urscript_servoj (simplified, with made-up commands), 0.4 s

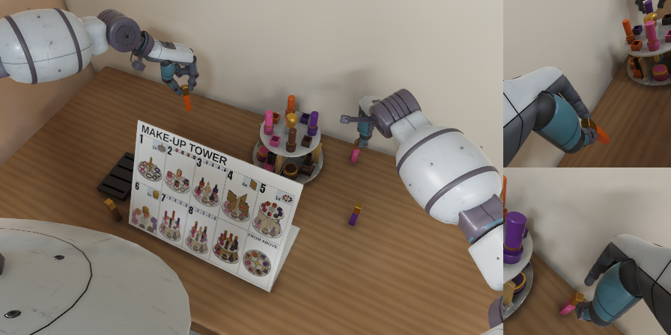R joints 94 39 -76 84 52 -55 37, 897 -146 121, 5 3 -100, 97 24 6, 18, tips 21 31 153, 23 85 155, 8 54 93. L joints 118 61 -106 88 101 -39 -13, 821 362 180, 3 -3 -100, -82 57 -4, 2, tips 21 -42 153, 24 -72 155, 9 -55 80. Torso joints 472. Base. Camera 134 -163 923, 54 25 -80, 40 -91 -1
right: servoj([1.6357, 0.6721, -1.3229, 1.4738, 0.9047, -0.9656, 0.6490])
right: rq_move(216)
right: set_thumb([0.021, 0.031, 0.153])
right: set_index([0.023, 0.085, 0.155])
right: set_middle([0.008, 0.054, 0.093])
left: servoj([2.0664, 1.0570, -1.8487, 1.5293, 1.7662, -0.6863, -0.2244])
left: rq_move(251)
left: set_thumb([0.021, -0.042, 0.153])
left: set_index([0.024, -0.072, 0.155])
left: set_middle([0.009, -0.055, 0.080])
set_torso([0.472])
set_base([0.000, 0.000, 0.0000])

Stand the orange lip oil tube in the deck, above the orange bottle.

right: servoj([1.6388, 0.6734, -1.3214, 1.4765, 0.9050, -0.9673, 0.6490])
right: rq_move(215)
right: set_middle([0.008, 0.055, 0.093])
left: servoj([2.0344, 0.9173, -1.7485, 1.4587, 1.9662, -0.8082, -0.5445])
left: rq_move(255)
left: set_thumb([0.023, -0.056, 0.149])
left: set_index([0.026, -0.059, 0.151])
left: set_middle([0.009, -0.055, 0.079])
set_torso([0.470])
set_base([0.000, 0.000, -0.0001])
